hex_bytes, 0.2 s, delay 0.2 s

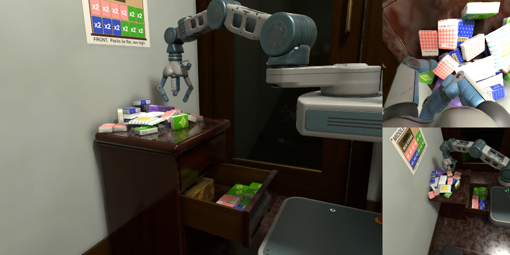R -74 136 1167, -4 100 -5, -99 -3 13, 62, tips 0 -40 158, -23 0 97, 0 40 157, 15 0 129. Base. Camera 793, -1 23 97, 100 4 0

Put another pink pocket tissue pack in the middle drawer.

8008048D58057EA7DF9CA800800800800800800800800800800800800800800800
